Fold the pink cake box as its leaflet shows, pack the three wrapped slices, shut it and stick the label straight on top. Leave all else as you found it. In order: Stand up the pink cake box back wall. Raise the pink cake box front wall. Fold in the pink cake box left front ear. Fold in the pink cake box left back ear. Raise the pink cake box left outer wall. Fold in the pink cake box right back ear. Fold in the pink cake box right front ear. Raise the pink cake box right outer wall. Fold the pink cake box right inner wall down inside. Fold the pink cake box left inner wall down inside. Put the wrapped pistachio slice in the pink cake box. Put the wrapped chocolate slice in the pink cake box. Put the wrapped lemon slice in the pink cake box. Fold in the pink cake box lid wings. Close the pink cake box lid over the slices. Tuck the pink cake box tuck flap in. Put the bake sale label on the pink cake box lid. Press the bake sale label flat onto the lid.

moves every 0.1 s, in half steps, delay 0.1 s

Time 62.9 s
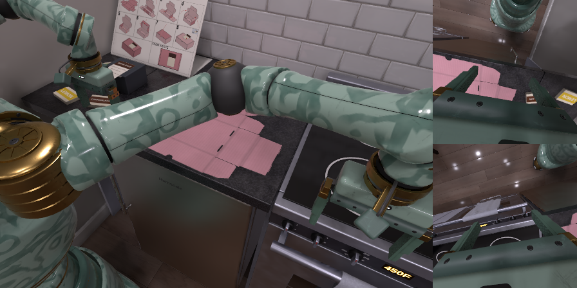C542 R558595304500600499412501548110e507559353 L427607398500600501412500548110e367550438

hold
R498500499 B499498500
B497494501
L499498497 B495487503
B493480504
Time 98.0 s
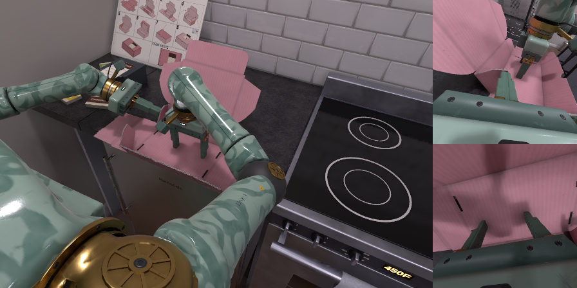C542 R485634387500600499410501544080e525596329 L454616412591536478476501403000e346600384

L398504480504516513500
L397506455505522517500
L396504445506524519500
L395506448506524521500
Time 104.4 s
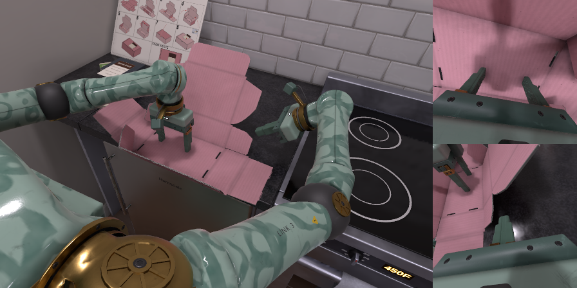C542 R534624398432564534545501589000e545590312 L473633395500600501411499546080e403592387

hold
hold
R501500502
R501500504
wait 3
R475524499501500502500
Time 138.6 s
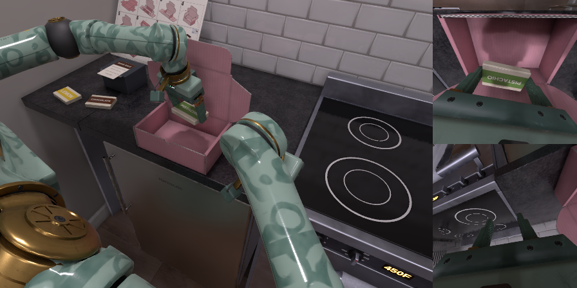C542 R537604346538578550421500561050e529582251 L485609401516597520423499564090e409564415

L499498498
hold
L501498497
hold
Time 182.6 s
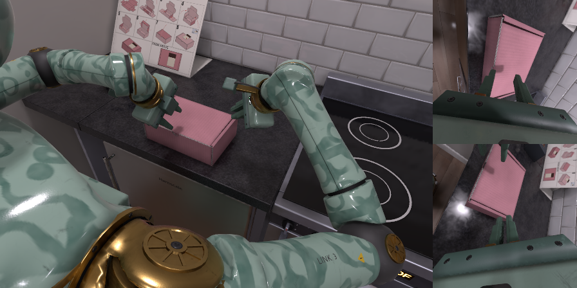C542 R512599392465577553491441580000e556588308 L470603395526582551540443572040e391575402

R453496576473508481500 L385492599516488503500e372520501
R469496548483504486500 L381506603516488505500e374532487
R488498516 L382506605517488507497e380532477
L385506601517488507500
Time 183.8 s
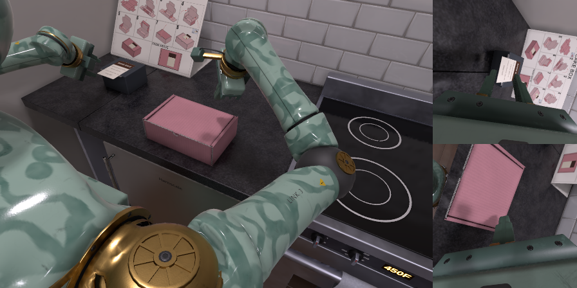C542 R504599405477588541488455589000e548580324 L403604454504564577532427560037e334581385

hold
L501500497
hold
hold
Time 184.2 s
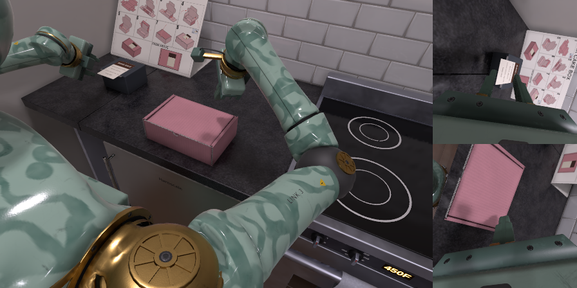C542 R504599405477588541488455589000e548580324 L403604454505564577532426559037e334581385

L502500499
L502500499
hold
L501500497
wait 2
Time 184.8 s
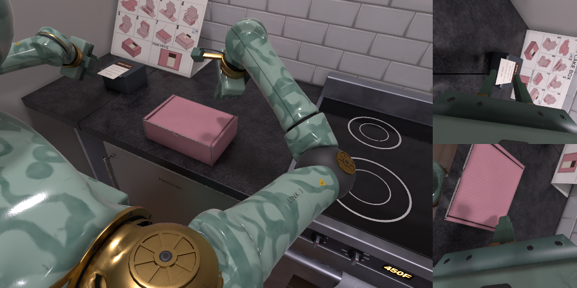C542 R504599405477588541488455589000e548580324 L404604454505564577532426559037e334581385

L501516504524498488500
L502534508547498475500
L504542505557500469500
L506536506556502472496
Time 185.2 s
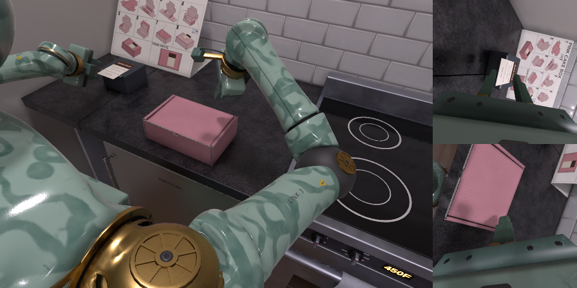C542 R504599405477588541488455589000e548580324 L404609455510545589522412543037e330586380

L514532517551502475500e506544486
L519526527541500478497
R499500498 L521516533527500485500
L519506532513500494497
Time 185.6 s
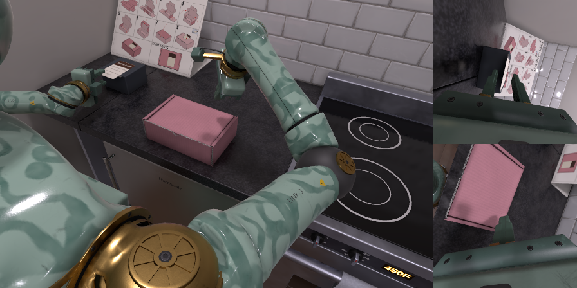C542 R504599405477588541488455589000e548580324 L408615460515510598506401509030e333596379

L510500520
L504498507500500500497
L500498500
L499498498500500500497
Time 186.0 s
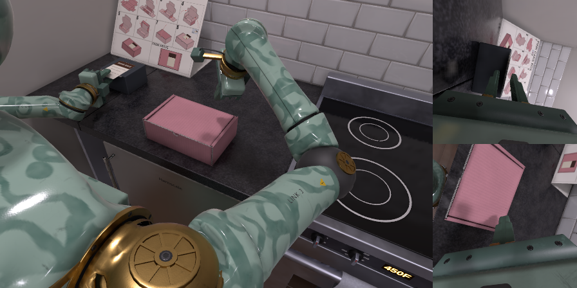C542 R504599404477588541488455589000e548580324 L409615463515509598505400508024e336597380

hold
L500498500500500500497
hold
L499498498500500500497
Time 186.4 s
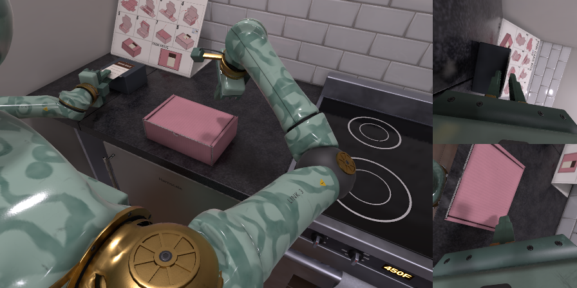C542 R504599404477588541488455589000e548580324 L409615463515509598505400508018e336597380

L499500498
L497500499500500500497
hold
L500498500500500500497
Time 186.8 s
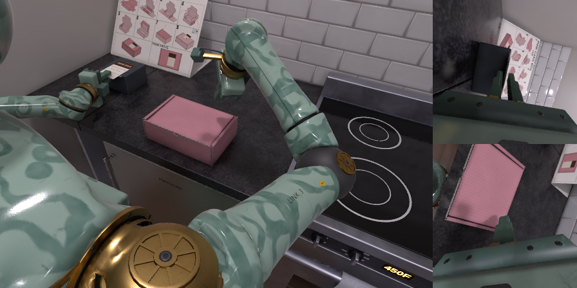C542 R504599404477588541488455589000e548580324 L409615463515509598505400508012e335597380

hold
L499498498500500500497
hold
L499502498500500500497
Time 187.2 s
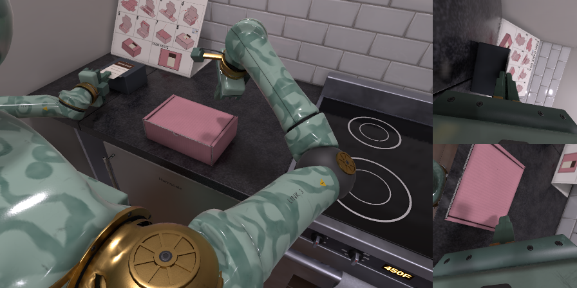C542 R504599404477588541488455589000e548580324 L409615463515508598505400508002e335597380

hold
L499504496
L494486489502500499500
L493466479504500499500
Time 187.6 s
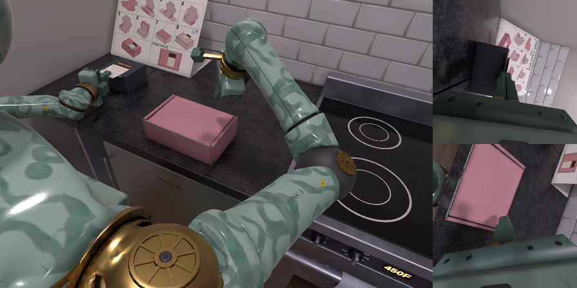C542 R504599405477588541488455589000e548580324 L409614463516507599505400507000e335597380

L496448461504500499500
L511446450
L548468439
L580488428500502500500e552544517
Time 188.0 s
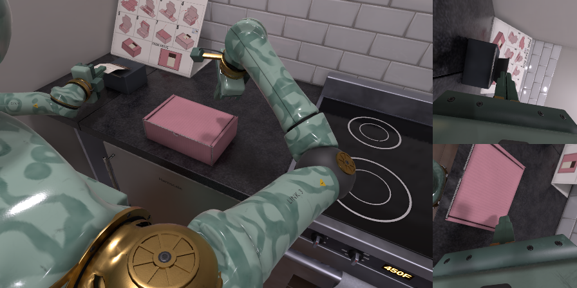C542 R504599404477588541488455589000e548580324 L412605453516505599504400505000e334596379

L595498424e573562519
L597496421e586570513
L597500421e597572503
L597500421e604568496
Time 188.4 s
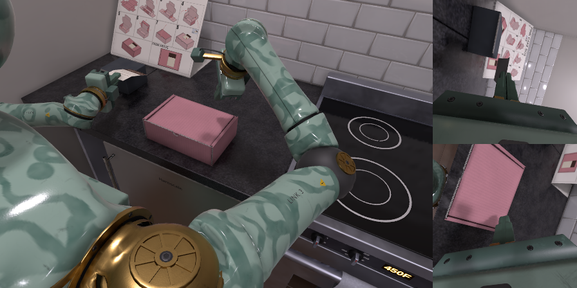C542 R504599404477588541488455589000e548580324 L430604439516505598504400505000e352610382

L597500421e610564488
L597500421e612558481
L597498421500502500500e614550475
L596498419e613542466
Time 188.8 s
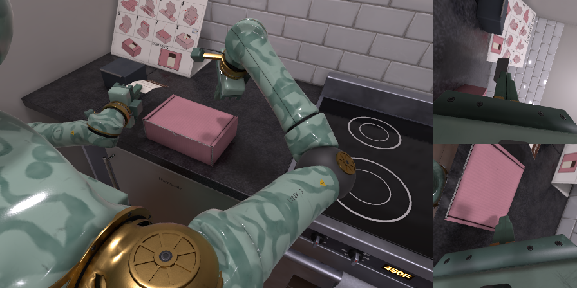C542 R504599404477588541488455589000e548580324 L453605420517506598504400505000e376623378

L596500419e611532461
L595500422e608520457
L597500421
L590500425499502498500
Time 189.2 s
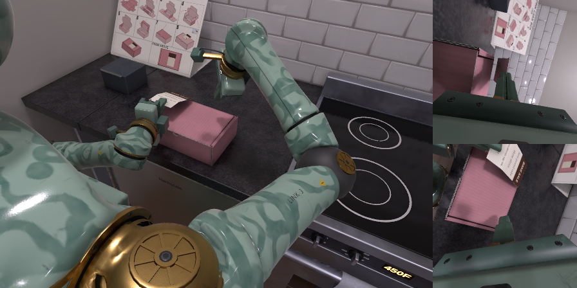C542 R504599404477588541488455589000e548580324 L471605405517506598504400505000e400628368

L556498453
L519498481
hold
hold
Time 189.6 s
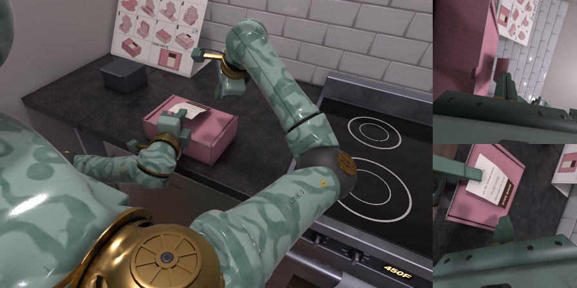C542 R504599404477588541488455589000e548580324 L481605397517506598503400505000e407628363

hold
L500500500
R484508509 L500506500
R457526528 L499518498500496500500
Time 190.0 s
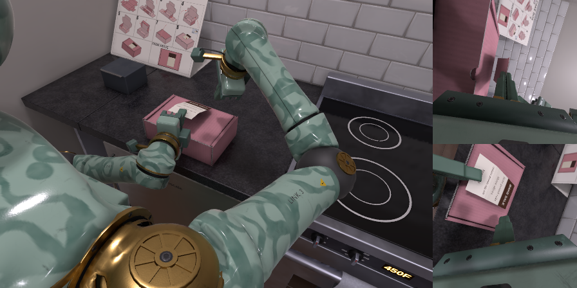C542 R504599405477588541488455589000e547580324 L481605397518506598503400505000e407628364

R446534536 L499526496
R457528528 L498526494496498501500
R470524518 L498526494495500504500
R476528512 L498524494495500504500
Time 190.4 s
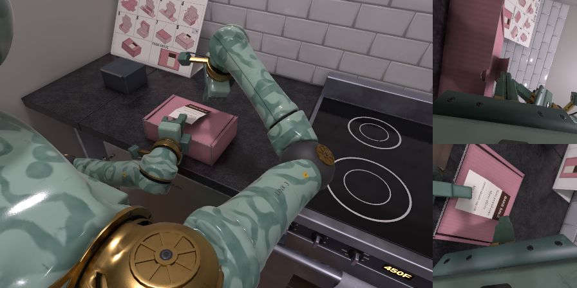C542 R495605411477588541488456589000e540583330 L481610396516507598504400507000e406630361

R480534510e481528506 L499518496494500502500
R482536510 L499508498
R487534506
R494532502
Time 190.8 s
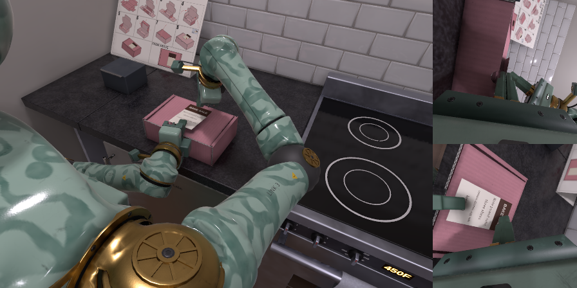C542 R490612413477588541488456589000e537588331 L481613396516510598505401509000e406631360

R499522498 L499500498501500502510
R499510498 L499496498
L491496490498500501510e497502503
L476494476498500501500
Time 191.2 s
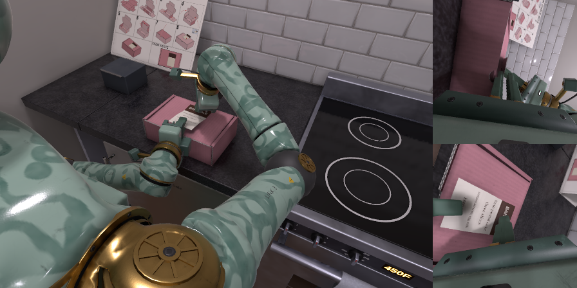C542 R490615413477588542488455588000e537590331 L480611395516510598505401510015e406630360

R502500499 L451488484495500504500
R502488499 L426478513492500507500
R492482482 L411466545490500507500
R473488448 L409464558488500508500e437496533
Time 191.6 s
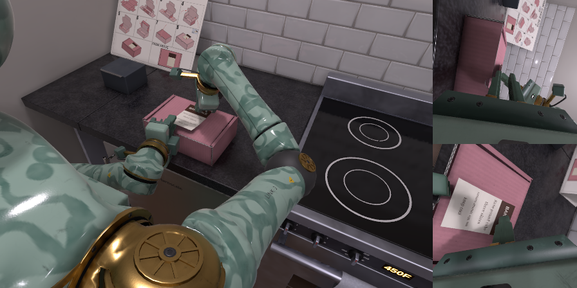C542 R490614413477588541488455589000e537589331 L469608396515515598508401514016e397633362

R469504441 L413468570488500508500e437488539
R481520466 L419472582487498506500e435480541
R493522492 L423478594487498506500e434474544
R498514501 L424480598488500508500
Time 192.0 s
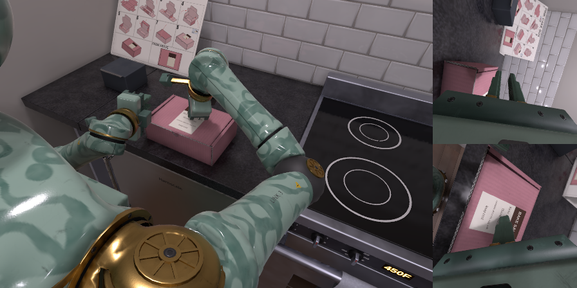C542 R485616404477588542488455588000e540591327 L452602412514526596513404524016e383629371

R500502500 L423480596488500508500
R500488500 L423478596487500506500
R490484482 L440484576491500505500e443464531
R472490450 L469490535e470478518
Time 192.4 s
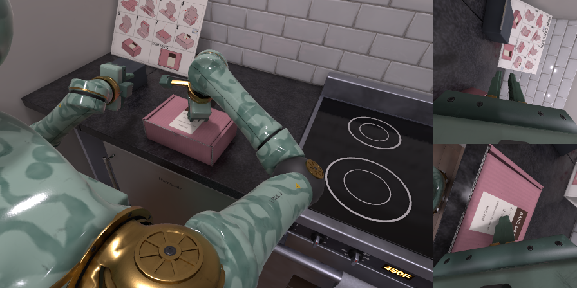C542 R485614403477588541488455589000e540590328 L434598434513536593518407533016e369621378

R469504443 Le493494504
R483518466
R497522490
R500514500
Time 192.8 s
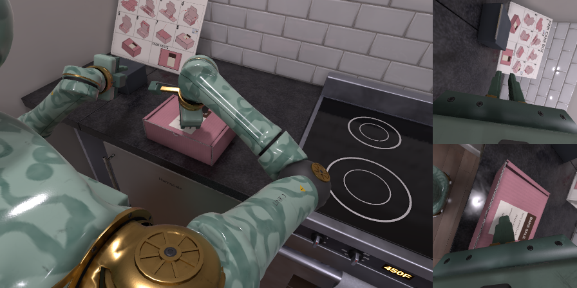C542 R481616396477588542488455588000e542592325 L433597435513536593519407533016e368621379

R504500499
R510480497
R532460490
R562446478
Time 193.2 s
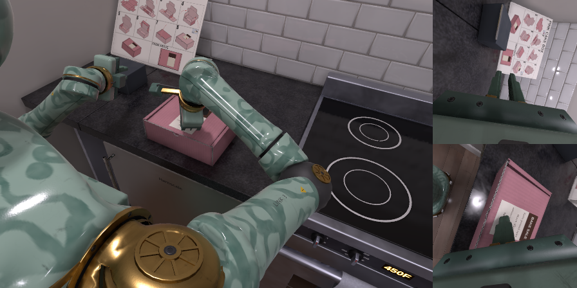C542 R482614395477588541488455589000e544589324 L433598435513536593519408533016e368621379

R585442469e550468453
R592442467e550470446
R591446463e549470443
R590452453e548470434
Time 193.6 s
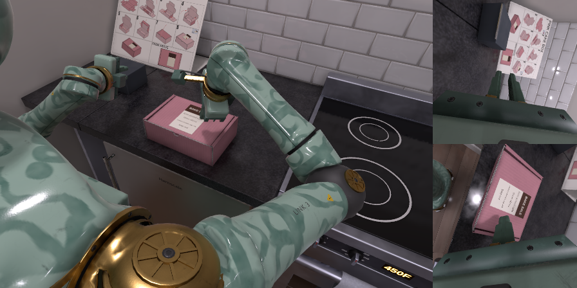C542 R502601388476588541488455589000e555582313 L434598435513536593519407533016e368621379

R589456438e548472420 L500498500
R588464422e546476406
R587468411e542478394
R584470408
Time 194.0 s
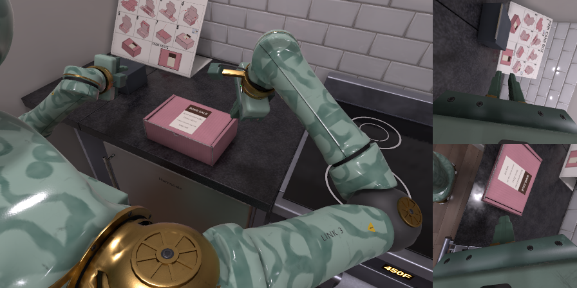C542 R518593375476588542488455588000e565577294 L434598435513536593519407533016e368620379

R565476427
R532488463
hold
hold
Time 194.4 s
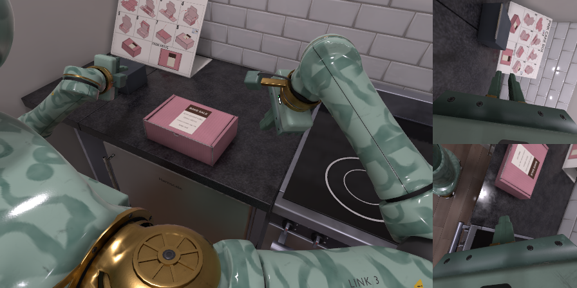C542 R529589363476588542488455588000e568574282 L434597435513536593519407533016e368621379

hold
hold
hold
L497498499
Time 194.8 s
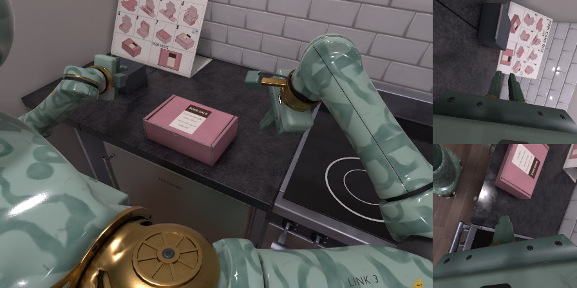C542 R529590364476588541488455589000e568574282 L434597435513536593519407533016e368621379

hold
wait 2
R499498498500500500540 L500500500500500500540
R499498498500500500540 L500500500500500500540
R500500500500500500540 L500498500500500500532
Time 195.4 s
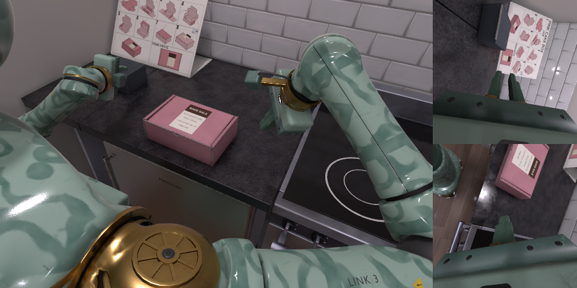C542 R529589364476588541488455589000e568574282 L433597435513536593519407533056e368621379

R500500500500500500540
R500500500500500500540
R499498498500500500540 L499500498
R499498498500500500523
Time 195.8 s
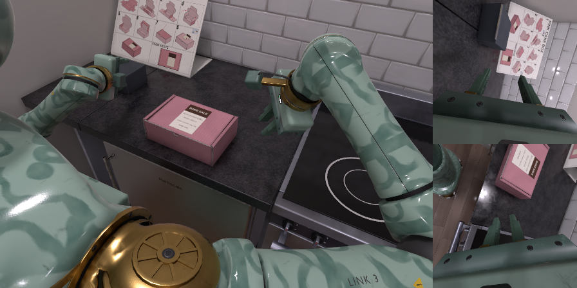C542 R529590364476588541488455589047e568574282 L433597435513536593519408533060e368621379

hold
hold
hold
hold
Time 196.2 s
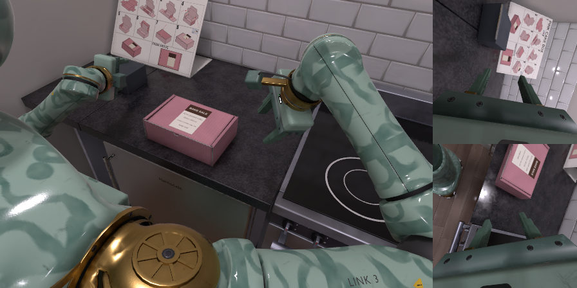C542 R529589364476588541488455589060e568574282 L433597435513536593519408533060e368621379

hold
hold
hold
hold
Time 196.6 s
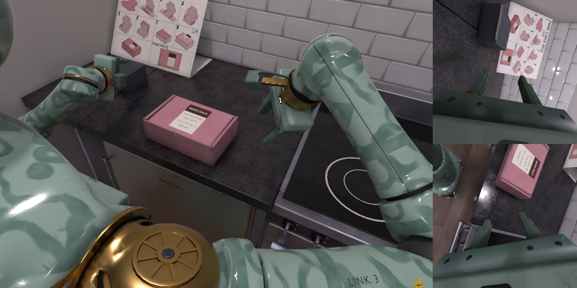C542 R529589364476588541488455589060e568574282 L433597435513536593519408533060e368621379

hold
hold
hold
hold
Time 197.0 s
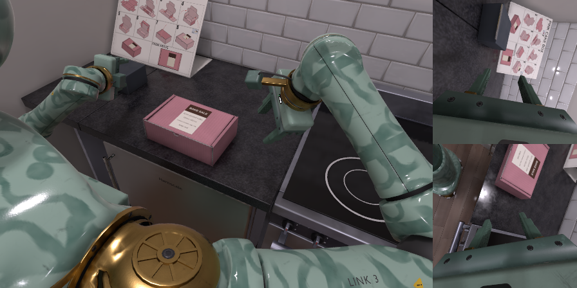C542 R529589364476588541488455589060e568574282 L433597435513536593519408533060e368621379

done
